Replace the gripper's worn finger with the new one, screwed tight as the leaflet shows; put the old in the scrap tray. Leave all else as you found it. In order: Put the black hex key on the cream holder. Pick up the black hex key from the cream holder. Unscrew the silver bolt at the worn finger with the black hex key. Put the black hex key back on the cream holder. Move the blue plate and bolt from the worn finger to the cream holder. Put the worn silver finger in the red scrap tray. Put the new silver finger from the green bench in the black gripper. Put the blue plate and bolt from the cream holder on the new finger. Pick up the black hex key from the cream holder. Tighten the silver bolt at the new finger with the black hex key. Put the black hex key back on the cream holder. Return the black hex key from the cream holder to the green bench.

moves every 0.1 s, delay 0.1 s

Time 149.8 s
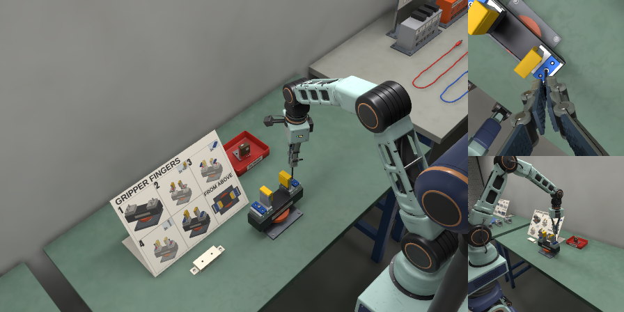C547 R529799523497600499490501600004e570688457

R500500500501532500500
R500500500500521501500
R500500500500515501500
R499500500500514500500
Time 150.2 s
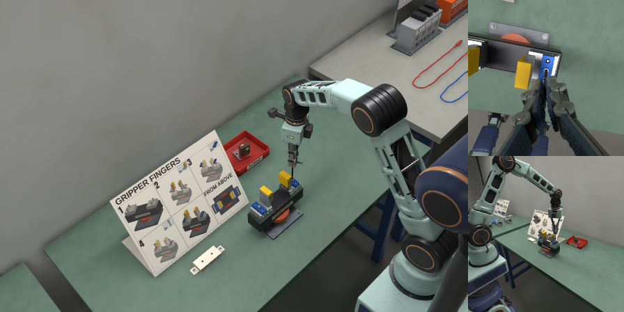C547 R529799523497600501538500592004e567687455

R499500500500514500500
R499500500500515500500
R500500500500515500500
R500500500501515500500
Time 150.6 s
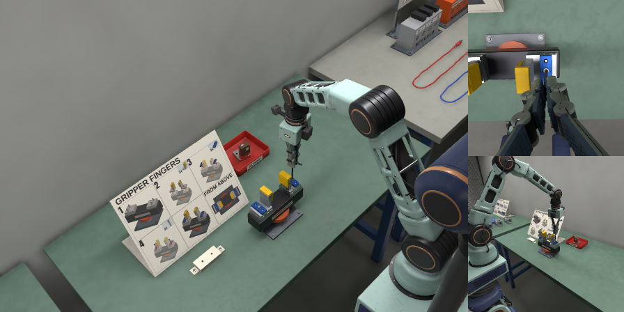C547 R529799523498600501558500582004e566688454

R500500500500514500500
R500500501500514500500
R500500501500515500500
R500500500501517500500
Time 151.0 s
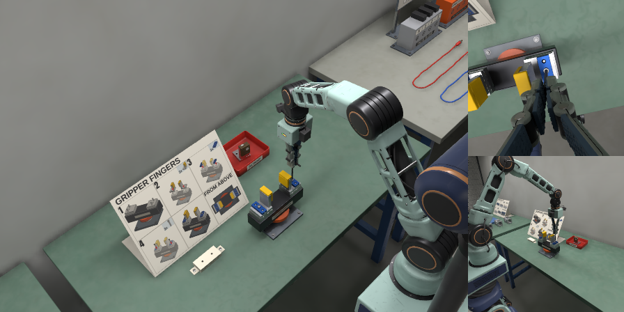C547 R529799523498600502574500567004e564688453

R500500500501527500500
R500500501501538500500e489503492
R499500501501542500500
R499500501501543500500
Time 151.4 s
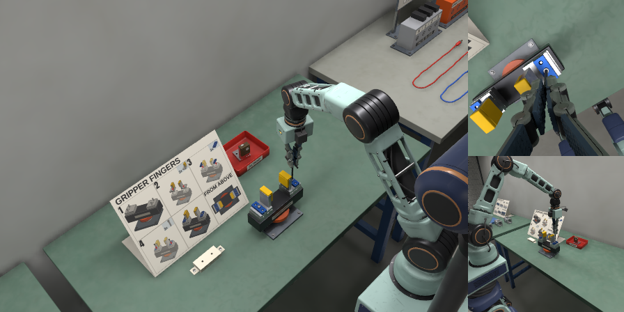C547 R529799523499600502595500532004e561688450

R500500501501544500500
R500500501501544500500
R500500501501545500500
R500500501501544499500
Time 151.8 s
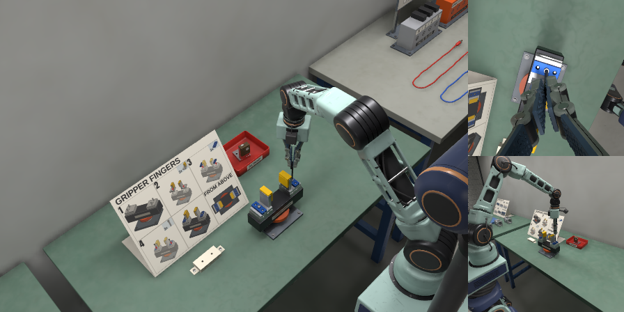C547 R529799523501600503595500468004e557690448

R500500500501545499500e483508493
R500500500501542500500
R500500500500494500500
hold
